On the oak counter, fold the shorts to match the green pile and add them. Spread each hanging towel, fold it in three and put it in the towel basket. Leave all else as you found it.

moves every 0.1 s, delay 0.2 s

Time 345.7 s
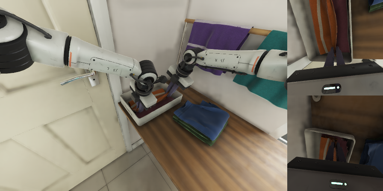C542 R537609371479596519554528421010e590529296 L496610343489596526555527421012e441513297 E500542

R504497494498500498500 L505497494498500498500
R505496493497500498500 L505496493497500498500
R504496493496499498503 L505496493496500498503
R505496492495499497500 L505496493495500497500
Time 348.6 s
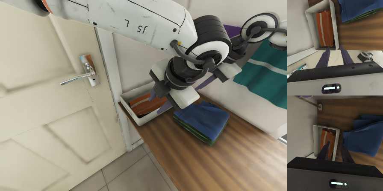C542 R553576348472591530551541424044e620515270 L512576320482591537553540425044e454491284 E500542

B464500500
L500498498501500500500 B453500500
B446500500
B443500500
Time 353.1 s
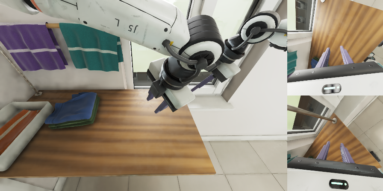C542 R550574349472589535555545430044e620514270 L509576320483591539548542423044e449490284 E500542

R484489505511492497500 L486497504501509501500
R483488505512491497500 L485497504501509501500
R481487505512491497500 L483497504502510502500
R480486505513491497500 L482497505502510502500
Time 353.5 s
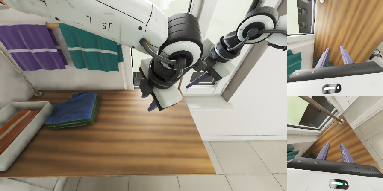C542 R542569351471584547566553447044e619513270 L502574322488590542536544418044e440489283 E500542

R480486506513490497500 L483497505502510501500
R479486506513490496500e495493502 L483497505502511501500
R479486506513491496500 L483497505502511502500
R479486505513491497500 L483497505502511502500
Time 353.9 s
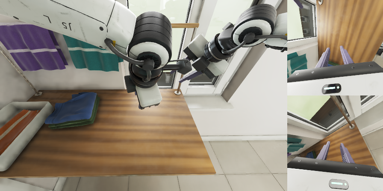C542 R534564353468576556574557465044e617511271 L496573324493588547523547415044e429489282 E500542

R479486505513490497500 L483497505502511502500
R480487505512491497500 L484498505502510502500
R480488505511492497500 L485498505502509502500
R481489505510493497500 L487499505502509501500e480502493
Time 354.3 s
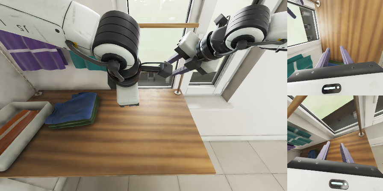C542 R525557356463566566581557489044e614509273 L488572326499586550507550414044e417490279 E500542

R482490505509493498500 L489499505502509501500
R482490505508494498500 L490499504503509502500
R483490505508494498500 L490500505504510503500
R482490505508494499500 L490499505504511503500
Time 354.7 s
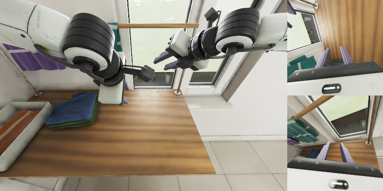C542 R516552358457556571584554508044e611509276 L482571329505584554492554416044e409492277 E500542

R482491506508494499500e491497506 L490499505504511503500
R481491506508494499500 L490499506506512504500
R480490507509494499500 L490499506507513505500
R479489507509494498500 L490499506507513505500
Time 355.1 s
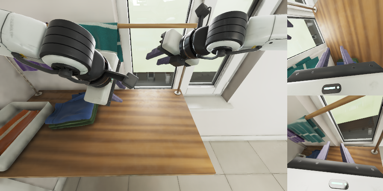C542 R508548360452549573584551521044e607508279 L478571331510581558477558422044e401495273 E500542

R479489507509494498500 L490499507507514505500
R479489507509494499500 L490499506508514505500
R479490507509494500500 L491499506508514506500e482508488
R480490507509495499500 L492498506509515506500e483508487
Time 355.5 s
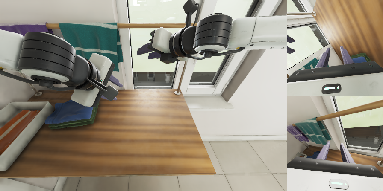C542 R499544363447541574582545535044e603509283 L473570334517575564457564436044e392499269 E500542

R480490507509495499500 L492498506509515506500
R480490506509494500500 L491499506509514506500
R481492506508495500500 L492499506509514506500e481519488
R483492507508495499500 L493499505508513506500e481523489
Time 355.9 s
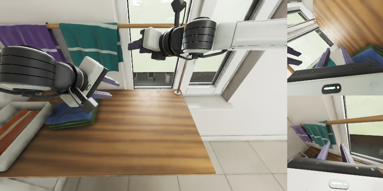C542 R490539366441531574579538548044e598512287 L470570336525568569438566458044e384504264 E500542

R483492506507495499500 L493499504507512505500e483524490
R485492505507496500500 L494498504507512505500e484522489
R485493505507496500500 L494499504507511505500
R487495505505497500500 L495499504507509504500
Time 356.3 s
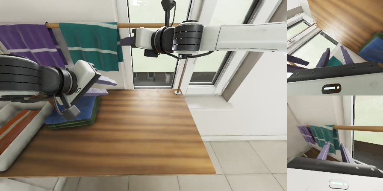C542 R482535369435524572576531557044e594514290 L467569338534562571426564479044e376514258 E500542

R489494504505497500500 L496499504506508503500
R491495502504497500500 L497500502504507503500e492513493
R493497502503498500500 L497500502503505502500
R495498502502499500500 L498500501502503501500
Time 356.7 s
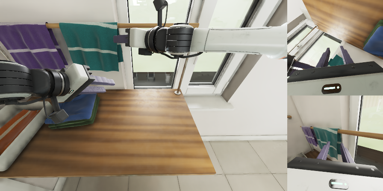C542 R476533371432518571573526564044e590516293 L464569340540557571420560497044e373519255 E500542

R497498502502499500500 L499500501502502501500
hold
hold
hold
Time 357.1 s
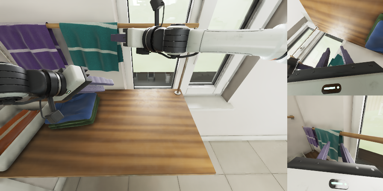C542 R474532372430516570571524566044e589517293 L464569341542556571419559502044e372521253 E500542

R497501502
R494502505
R490502509
R488502512
R487503513
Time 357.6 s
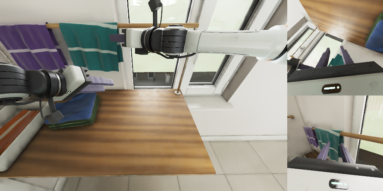C542 R472532373430515570571524566044e586518295 L464569341542556571419559502044e372520253 E500542

R487503512
R489502510
R493502507
R497501503
